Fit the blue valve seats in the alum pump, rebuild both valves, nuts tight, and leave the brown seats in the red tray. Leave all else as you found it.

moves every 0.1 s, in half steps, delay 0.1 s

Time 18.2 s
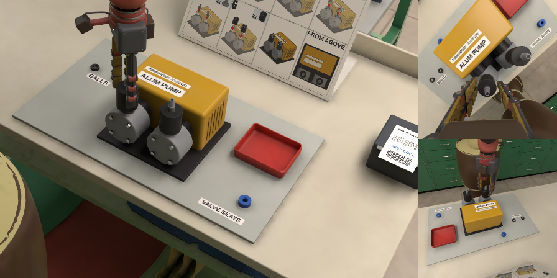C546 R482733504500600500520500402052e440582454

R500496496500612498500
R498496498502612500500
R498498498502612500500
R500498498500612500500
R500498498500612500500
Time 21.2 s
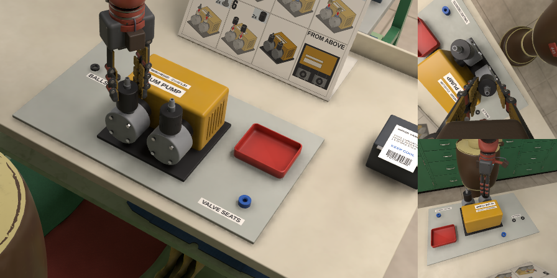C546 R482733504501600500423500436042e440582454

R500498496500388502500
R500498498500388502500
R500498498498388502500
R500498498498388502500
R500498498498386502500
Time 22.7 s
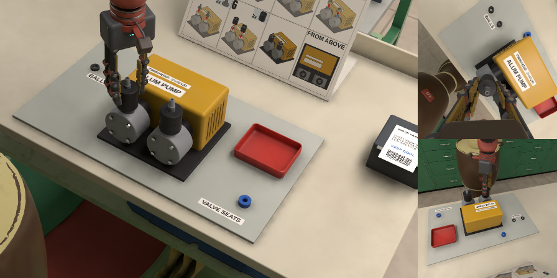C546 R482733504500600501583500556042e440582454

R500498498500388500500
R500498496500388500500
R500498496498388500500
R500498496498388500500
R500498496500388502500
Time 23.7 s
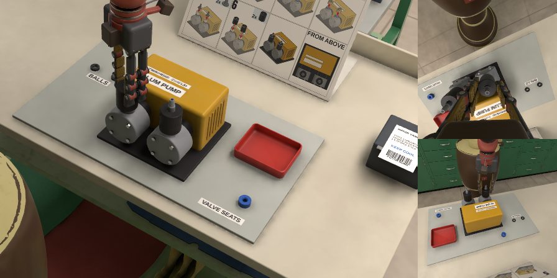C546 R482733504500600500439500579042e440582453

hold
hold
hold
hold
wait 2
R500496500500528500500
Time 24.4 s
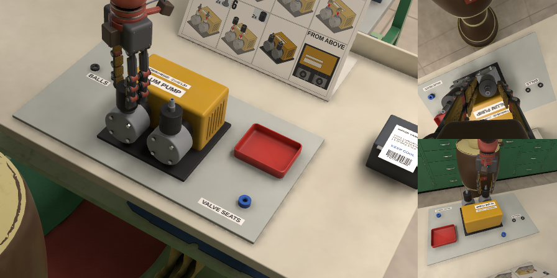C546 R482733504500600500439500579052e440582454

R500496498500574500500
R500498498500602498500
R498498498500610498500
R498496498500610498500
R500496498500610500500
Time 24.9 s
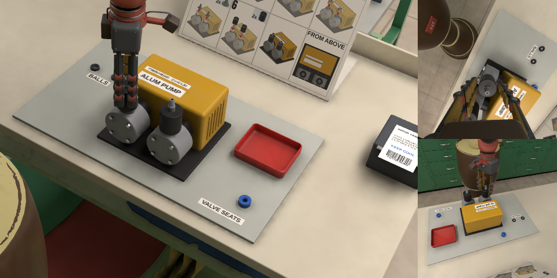C546 R482733504500600500521500598052e440582454

R500498498500610500500
R500498498500610498500
R500498498500582498500
R500496496500538500500
hold
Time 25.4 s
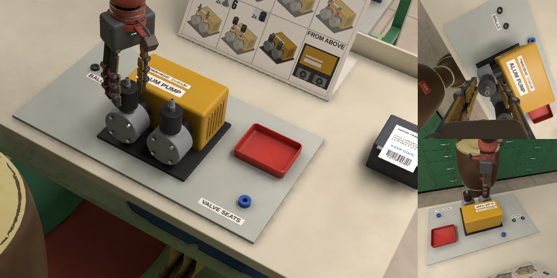C546 R482733504500600500583500556052e440582454

R500498498
R498498498502500500481
hold
R500496498
hold
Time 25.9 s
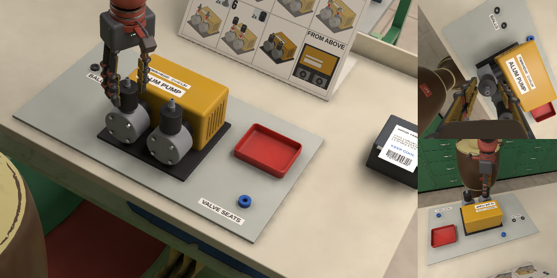C546 R482733504500600500584500555052e440582453

hold
hold
hold
hold
hold
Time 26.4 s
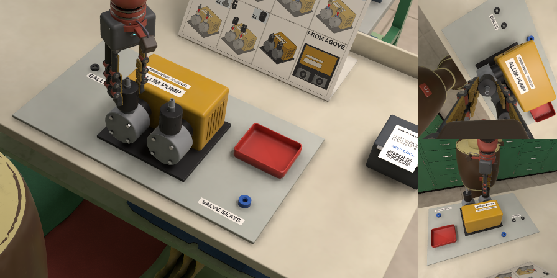C546 R482733504500600500584500555042e440582453

R498498498500472500500
R498496498500428500500
R498496498500398500500
R498494498500390500500
R498494496500390500500
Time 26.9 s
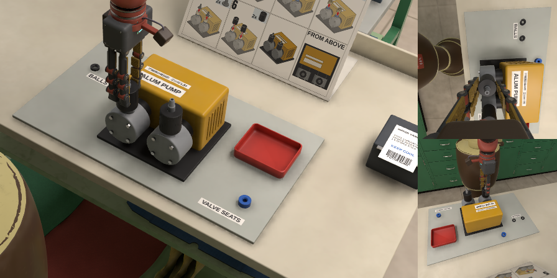C546 R482733504500600500533500594042e440582453

R498492496500390500500
R498492496500388500500
R498492496500390500500
R500490496500418500500
R500494496498462502500
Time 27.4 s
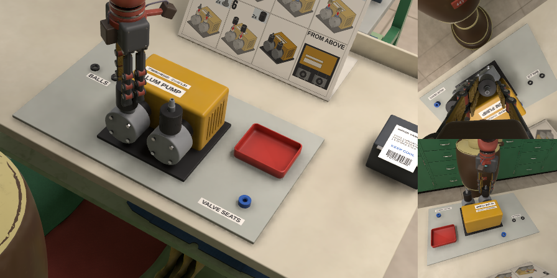C546 R482732504500600500443500582042e439582453

hold
R500498500500500500500
hold
hold
R500480498500508500500
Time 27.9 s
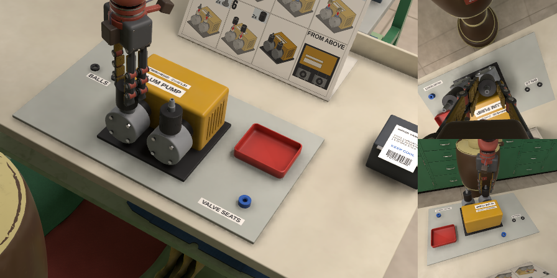C546 R482732504500600500439500580042e439582453

R500456498500522500500
R500434498500546500500
R500420498500570500500
R494418499500584500500
R482422500500590500500
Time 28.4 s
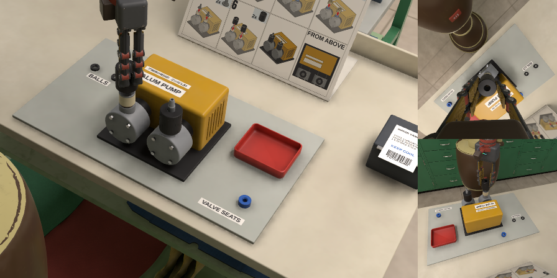C546 R481715504500600500484500599042e432575445

R457452504500594500500
R431492508500596500500
R417530507500600500500
R417550507500604502500
R427564506502606502500
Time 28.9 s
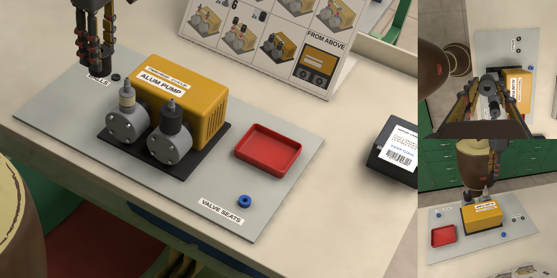C546 R464715506501600500568500573042e425573442

R437578505502610500500
R449586504502610500500
R458588500502606502500
R472586498502602500500
R486586497502598500500
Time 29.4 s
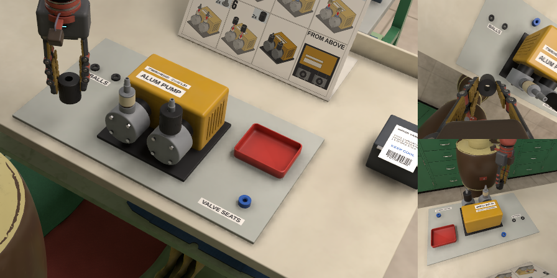C546 R452738508501600499599499483042e427581456

R496572496502576500500
R500548496502540500500
R500526496502514500500
R500512498
R500506496
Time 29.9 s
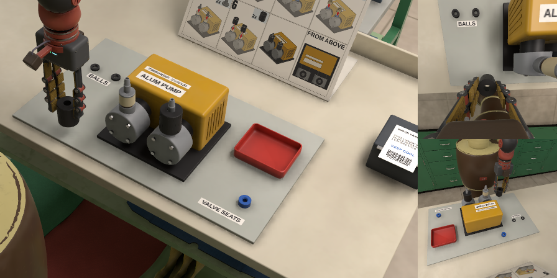C546 R451751508500600500586500449042e431588464

hold
hold
hold
hold
R500518498
R502538498
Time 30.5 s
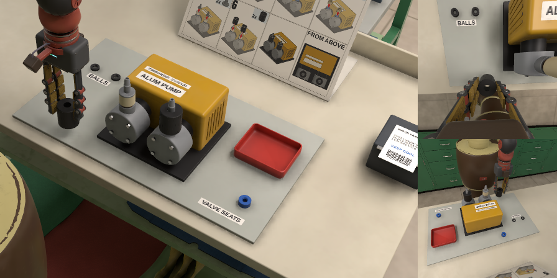C546 R451752508500600500586500449042e432590466

R502538498
R500522498
R498510496
hold
R500498498
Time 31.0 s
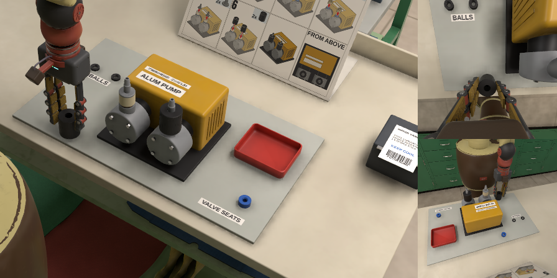C546 R451759508500600500586500449042e434594470

hold
R502498498
hold
hold
hold
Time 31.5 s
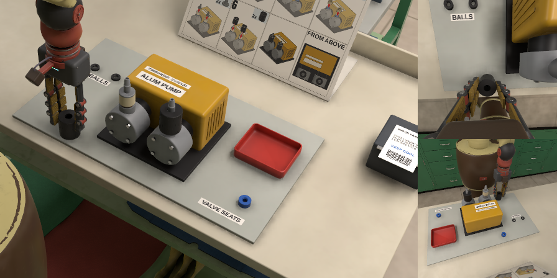C546 R451760508500600500586500449042e434594470

R500496498500500500514
hold
hold
hold
hold
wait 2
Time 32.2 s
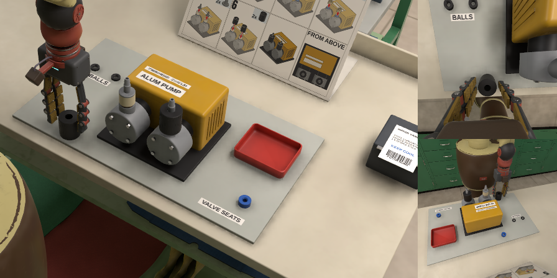C546 R451760508500600500586500449056e434594470

hold
R500468498500500500504
R500434498500504500500
R500404498500532500500
R503394494500564500500
R510392495500590500500
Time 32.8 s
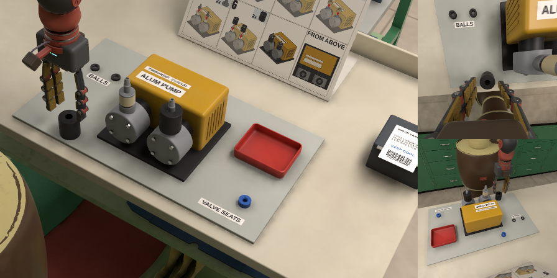C546 R451748508500600500581500441056e430587462

R521398494498602500500
R533404489498606500500
R545412486498604500500
R560438479500600500500
R576466474500598500500
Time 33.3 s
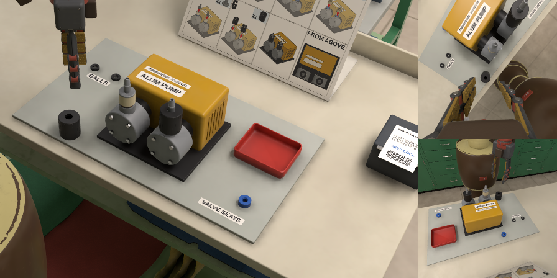C546 R458722506501600500505500400060e424575444

R591484468498604500500
R601488465498610500500
R605490465500612500500
R606490463500612498500
R604490463498612498500
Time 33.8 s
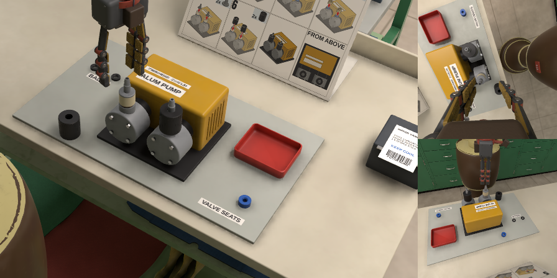C546 R482717498499600500420499439060e432575442

R597494466498608498500
R576520474498600498500
R550548482498594498500
R521570490498588498500
R504574496498580496500
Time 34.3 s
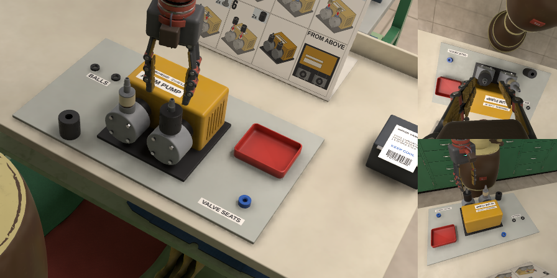C546 R504720491498600501405498530060e445579444

R498558498498550496500
R496534498500518498500
R498514498
R498506498
hold
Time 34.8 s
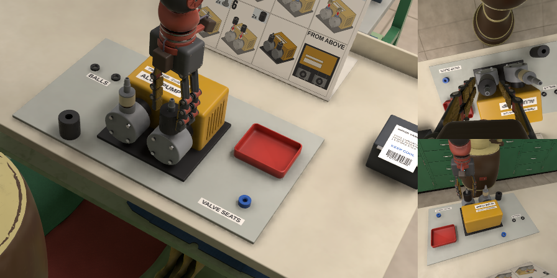C546 R505734491499600500423500563060e451585449

hold
hold
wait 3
R496496498
hold
hold
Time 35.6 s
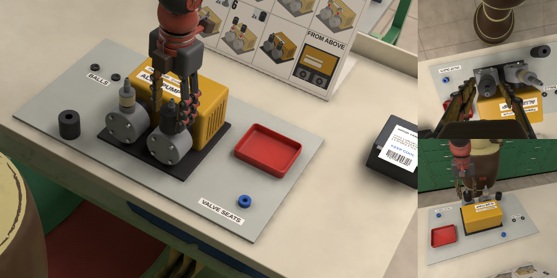C546 R504734491500600500423500563060e451585449

R498498500
R498498500500502500473
hold
hold
hold
hold
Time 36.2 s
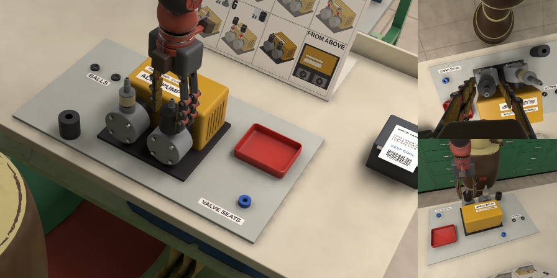C546 R504734491500600500423500564059e451585449

hold
hold
hold
hold
hold
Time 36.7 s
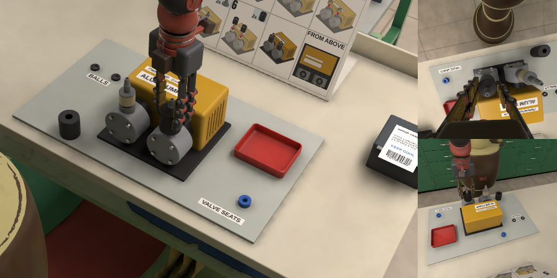C546 R504734491500600500423500564042e451585449

R498496500500496500500
R498496500500476500500
R498496500500452500500
R498496500500424500500
R498496500500402500500
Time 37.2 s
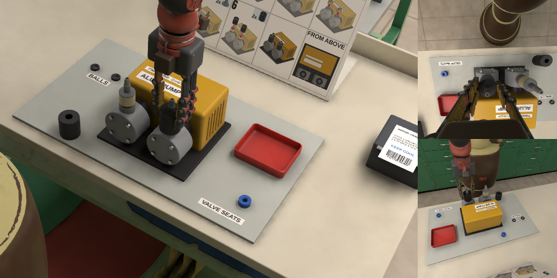C546 R504734491500600500407500536042e451585449

R498496500500392500500
R498496500500390500500
R498496500500392502500
R498498500500392502500
R496498500500392502500
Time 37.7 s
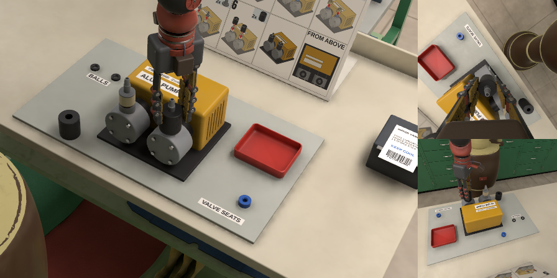C546 R505734491500600500414500449042e451585449

R496498500500390502500
R496498500500390502500
R496498500500392502500
R496498500500392502500
R496498500498392502500
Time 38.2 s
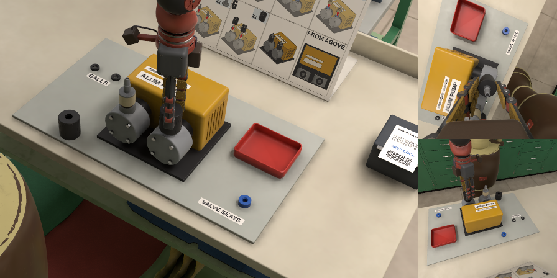C546 R505734491501600500497500400042e451585449

R496498498498392502500
R496498498498392502500
R496498498498390502500
R496498498498390502500
R496498498498392502500
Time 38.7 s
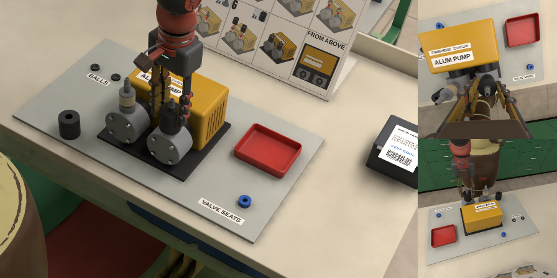C546 R505734491500600501589500454042e451585449

R496498498498392502500
R496498498498392500500
R496498498498392500500
R496498498498392500500
R496498498498390500500
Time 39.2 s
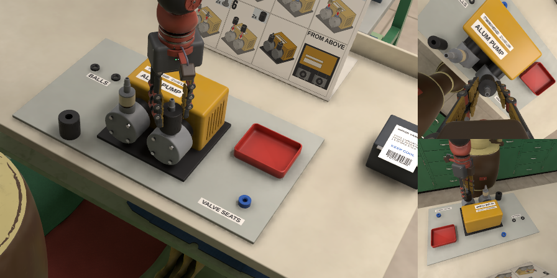C546 R504734491500600501591499541042e451585449

R498498498498390500500
R498498498498392500500
R498498498498392500500
R498498498498392500500
R498498498500392500500
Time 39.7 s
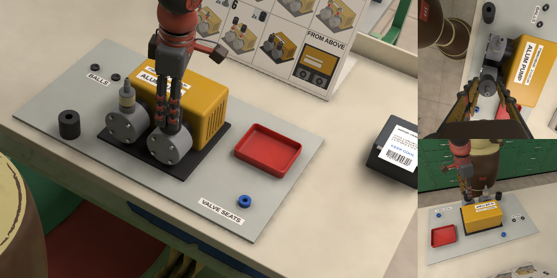C546 R504734491500600501504499600042e451585449

R498498498500398500500
R498498498498436500500
R498498498500476500500
hold
hold
